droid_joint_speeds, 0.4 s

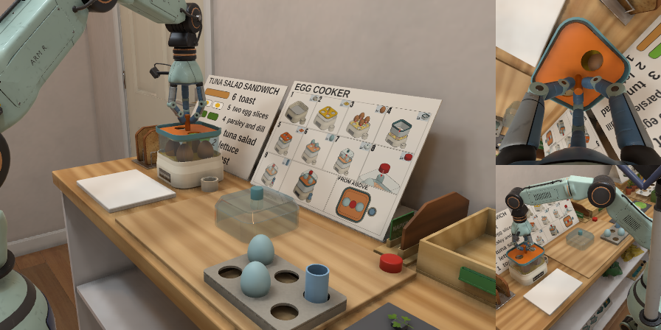R joints -30 36 63 -4 74 25, 525 298 172, 1 0 -100, 100 9 1, 13, tips 0 -15 146, 12 8 147, -13 7 147. Torso joints 280. Base. Camera -43 -716 395, 58 76 -30, 80 -60 0

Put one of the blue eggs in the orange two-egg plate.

[0.00, 0.00, 0.00, 0.00, 0.00, 0.00, 0.81, 0.000, -0.013, 0.000, 0.013, 0.008, 0.000, -0.011, 0.007, 0.000, 0.000, 0.000, 0.000, 0.000]
